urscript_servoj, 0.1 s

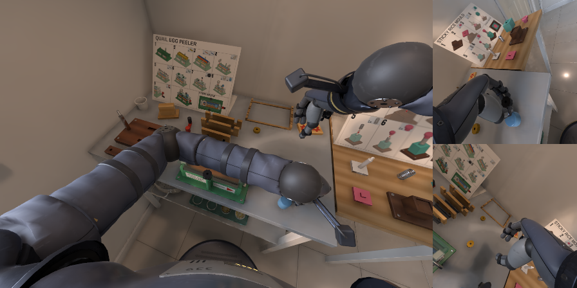R joints 113 55 -93 135 74 -89 83, 437 -181 241, -1 -1 -100, 100 -8 0, 36, tips 15 21 124, 24 73 125, 7 72 125, -10 40 66, -21 39 59. L joints 66 -8 -87 108 38 -81 55, 308 -224 75, 1 0 -100, -53 85 -1, 19, tips 15 -29 124, 24 -62 125, 6 -63 125, -10 -40 59, -21 -40 53. Torso joints 689. Base. Head 6 52. Camera 124 7 543, 61 7 -79, 11 -99 0
servoj([1.9759, 0.9680, -1.6243, 2.3532, 1.2927, -1.5463, 1.4557]) # right
rq_move(159) # right
set_thumb([0.015, 0.021, 0.124]) # right
set_index([0.024, 0.073, 0.125]) # right
set_middle([0.007, 0.072, 0.125]) # right
set_ring([-0.010, 0.040, 0.066]) # right
set_little([-0.021, 0.039, 0.059]) # right
servoj([1.1553, -0.1369, -1.5250, 1.8907, 0.6705, -1.4108, 0.9518]) # left
rq_move(204) # left
set_thumb([0.015, -0.029, 0.124]) # left
set_index([0.024, -0.062, 0.125]) # left
set_middle([0.006, -0.063, 0.125]) # left
set_ring([-0.010, -0.040, 0.059]) # left
set_little([-0.021, -0.040, 0.053]) # left
set_torso([0.689])
set_base([0.000, 0.000, 0.0000])
set_head([0.1094, 0.9132])

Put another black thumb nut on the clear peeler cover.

servoj([1.9758, 0.9671, -1.6244, 2.3536, 1.2925, -1.5469, 1.4568]) # right
rq_move(158) # right
set_thumb([0.015, 0.022, 0.124]) # right
servoj([1.2251, -0.0264, -1.5040, 1.9905, 0.7196, -1.4377, 1.0237]) # left
rq_move(244) # left
set_thumb([0.016, -0.043, 0.120]) # left
set_index([0.023, -0.054, 0.123]) # left
set_middle([0.006, -0.057, 0.123]) # left
set_ring([-0.010, -0.041, 0.057]) # left
set_little([-0.021, -0.041, 0.053]) # left
set_base([0.000, 0.000, 0.0003])
